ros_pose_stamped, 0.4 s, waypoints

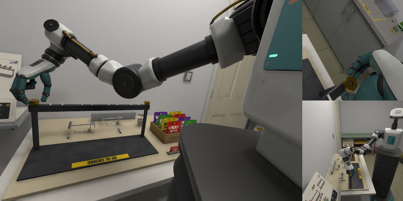R 607 -295 1065, 1 0 -100, 49 87 0, 33, tips 16 23 125, 23 71 125, 6 71 126, -10 40 66, -22 39 60. Base. Camera 205 145 1230, 2 -97 -24, -99 -5 14
pose: {position: {x: 0.6075, y: -0.2954, z: 1.0651}, orientation: {x: 0.255, y: 0.967, z: 0.000, w: 0.006}}
gripper: {position: 0.0329}
thumb: {thumb_x: 0.0155, thumb_y: 0.0231, thumb_z: 0.1246}
index: {index_x: 0.0234, index_y: 0.0709, index_z: 0.1254}
middle: {middle_x: 0.0064, middle_y: 0.0710, middle_z: 0.1257}
ring: {ring_x: -0.0095, ring_y: 0.0402, ring_z: 0.0658}
little: {little_x: -0.0216, little_y: 0.0393, little_z: 0.0598}
base: {forward: 0.0000, left: 0.0000, turn_left: 0.000}

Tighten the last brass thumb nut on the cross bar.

pose: {position: {x: 0.6076, y: -0.2948, z: 1.0627}, orientation: {x: 0.257, y: 0.967, z: 0.000, w: 0.005}}
gripper: {position: 0.0217}
thumb: {thumb_x: 0.0146, thumb_y: 0.0291, thumb_z: 0.1246}
index: {index_x: 0.0234, index_y: 0.0647, index_z: 0.1254}
middle: {middle_x: 0.0065, middle_y: 0.0668, middle_z: 0.1258}
ring: {ring_x: -0.0095, ring_y: 0.0402, ring_z: 0.0653}
little: {little_x: -0.0215, little_y: 0.0394, little_z: 0.0598}
